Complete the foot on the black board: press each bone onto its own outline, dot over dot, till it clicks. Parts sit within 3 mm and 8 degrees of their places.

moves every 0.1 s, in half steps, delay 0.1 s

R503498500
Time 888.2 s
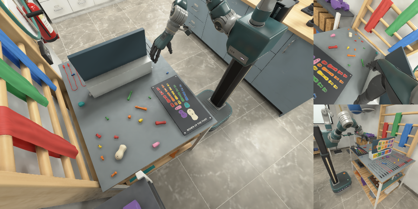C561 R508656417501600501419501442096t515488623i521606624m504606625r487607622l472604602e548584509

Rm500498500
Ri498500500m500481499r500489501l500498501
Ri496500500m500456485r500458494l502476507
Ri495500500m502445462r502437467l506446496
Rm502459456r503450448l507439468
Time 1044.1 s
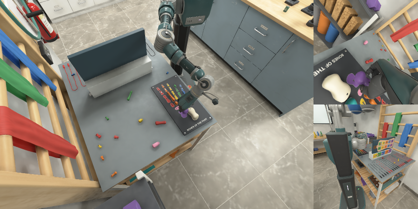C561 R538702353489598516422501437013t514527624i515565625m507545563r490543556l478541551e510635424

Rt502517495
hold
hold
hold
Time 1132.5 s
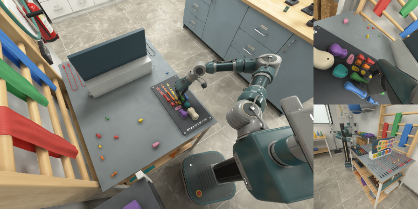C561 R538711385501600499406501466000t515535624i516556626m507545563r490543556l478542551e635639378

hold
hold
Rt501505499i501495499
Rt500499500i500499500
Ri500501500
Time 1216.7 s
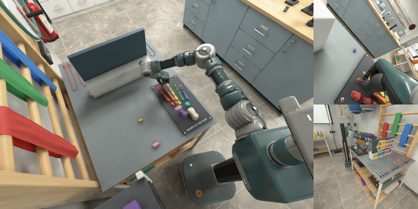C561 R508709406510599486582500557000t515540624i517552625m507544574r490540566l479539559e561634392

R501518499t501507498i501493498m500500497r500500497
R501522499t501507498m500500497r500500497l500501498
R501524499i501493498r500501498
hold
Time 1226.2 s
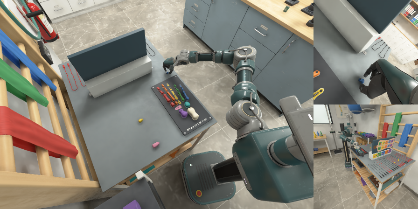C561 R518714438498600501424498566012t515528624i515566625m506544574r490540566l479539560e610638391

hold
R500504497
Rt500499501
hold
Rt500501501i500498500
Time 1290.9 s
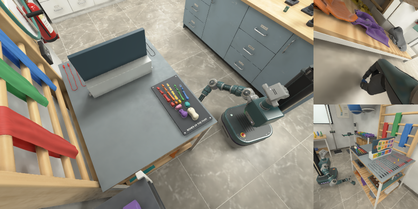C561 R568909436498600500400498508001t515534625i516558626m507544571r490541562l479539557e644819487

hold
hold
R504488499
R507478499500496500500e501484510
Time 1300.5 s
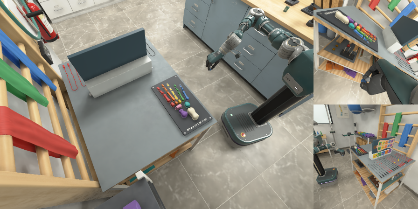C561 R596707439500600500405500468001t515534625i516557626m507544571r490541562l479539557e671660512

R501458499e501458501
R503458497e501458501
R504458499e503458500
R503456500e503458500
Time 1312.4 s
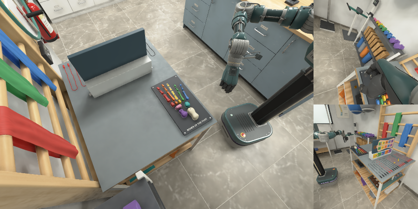C561 R600672369502600500482500402012t515527624i515566625m507544574r490540566l478539559e626627471

R581470448500464503500
R562476461500472500500
R545484472500480500500
R526492486
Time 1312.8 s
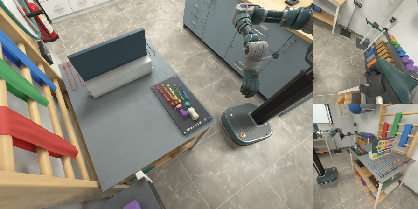C561 R618666358500600501509501400012t515527624i515566625m507544574r490540566l478539559e621625462

R511498494
R501500499500500500500
R501500499
R501500501500502500500
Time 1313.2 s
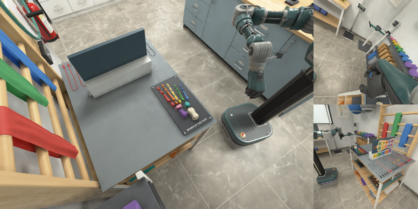C561 R621665356500600500514501401012t515527624i515566625m507544574r490540566l478539559e621624461

R494500517500514497500t500504499i500496499r500500499
R481500538500528494500t500501500i500499500r499500500
R471500562499542493500t500504499i500496499r500500499
R464500578500554492500t500509498i501492498m500500497r500500497l501500498
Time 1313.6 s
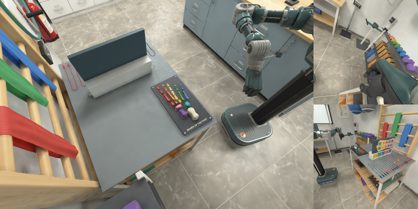C561 R618665362502600500499500400009t515529624i515564625m507543574r490540566l478539559e624624469

R460500585499560490500t500499501i500501501m500500501r500500501l501500500
R457500587497562491500r500500501e552488578
R457500590497564491500e557488578
R458498592494564491500l500500501e560490570
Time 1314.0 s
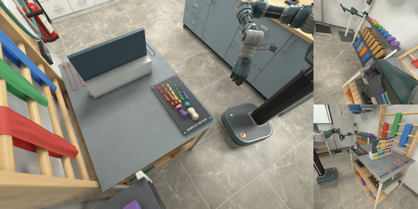C561 R608665381509600496456500410009t515530624i515564626m507543574r490540566l479539559e635622487

R458500592494564491500e560488564
R458500592493564493500
R458500592493564493500
R460500590493564496500
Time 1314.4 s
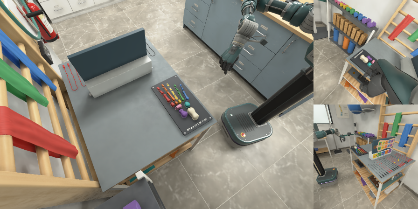C561 R600665398511599487423500437010t515529625i515565626m507543575r490540566l479539560e645621497

R460502590492564497500
R460502590492564497500
R461502592490566499500
R460500590490566499500
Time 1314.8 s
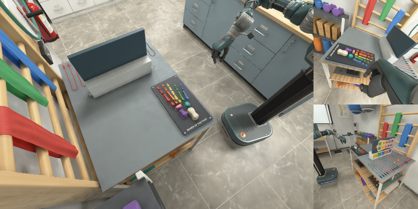C561 R590665418505597477402500480010t515529625i515565626m507543575r490540566l479539560e656619505

R461500592490564501500
R461502589491564503500
R463504587491564503500
R463504587491564503500
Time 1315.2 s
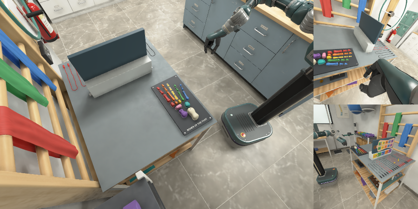C561 R579666440490595470406501534010t515529625i515565626m507543575r490540566l479539560e664618509

R464502586491562506500
R467502580493560507500
R473504566496550507500
R480504548499536504500
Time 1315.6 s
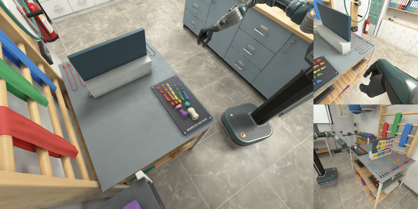C561 R571667457475592471427501568010t515529625i515565626m507543575r490540566l479539560e664618509

R490502524500520503500
hold
hold
R503498497500500500500
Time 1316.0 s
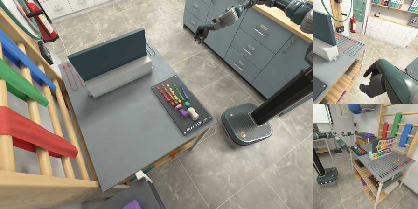C561 R567667463468591475440500580010t515529625i515565626m507543575r490540566l479539560e663619508

hold
B501498501
B503495502
B506490504
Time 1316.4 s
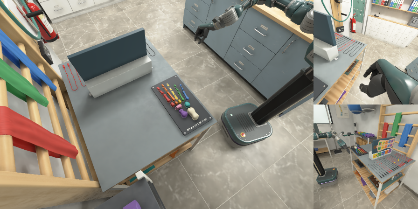C561 R567667463468591475440500580010t515529625i515565626m507543575r490540566l479539560e662619509

B509486506
B512482509
B514478510
B516475511
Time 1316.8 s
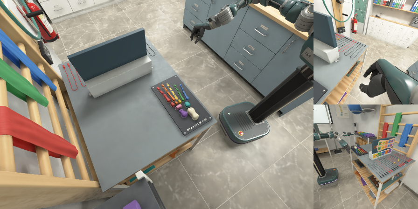C561 R560667465468591475438500579010t515529625i515565626m507543575r490540566l479539560e655619512

B518472513
B520469514
B522465516
B524463517
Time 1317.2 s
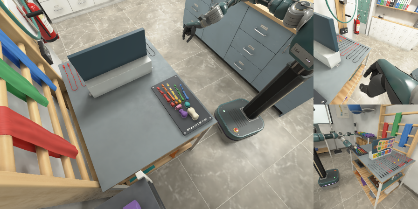C561 R546667468469591473435500576010t515529625i515565626m507543575r490540566l479539560e640619518

B526460518
B528458519
B529456520
B530455521
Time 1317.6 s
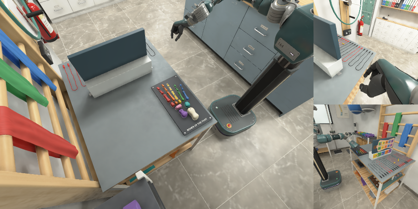C561 R526667472471591472431500572010t515529625i515565626m507543575r490540566l479539560e618619527

B531453522
B532452522
R503498500 B532451522
B532451523
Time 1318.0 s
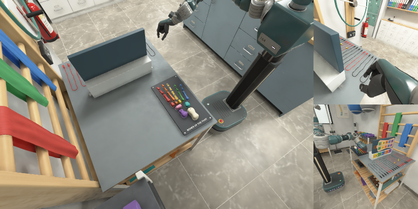C561 R503667474473591470426500568010t515529625i515565626m507543575r490540566l479539560e591619535

B532450523
B532451523
B532451522
B532452522
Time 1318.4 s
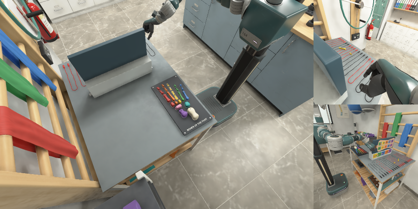C561 R478667476475591468422500562010t515529625i515565626m507543575r490540566l479539560e563619542

B531453522
B530454521
B529456520
B528458519
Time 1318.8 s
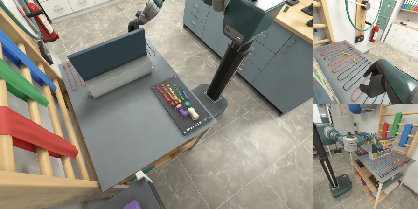C561 R455667475477591466418500557010t515529625i515565626m507543575r490540566l479539560e535619547

B526460518
B524463517
B522466516
B520468515
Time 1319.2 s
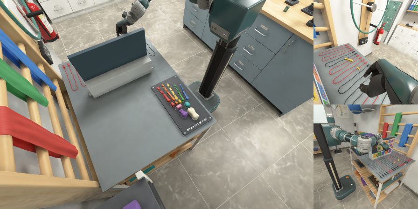C561 R436667473479591465415500553010t515529625i515565626m507543575r490540566l479539560e511619550

B518471513
B516475511
B514479510
B511482508
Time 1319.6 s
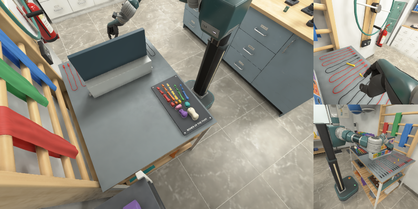C561 R421667471480591464413500549010t515529625i515565626m507543575r490540566l479539560e490619551

B509486506
B506490504
B504494503
hold
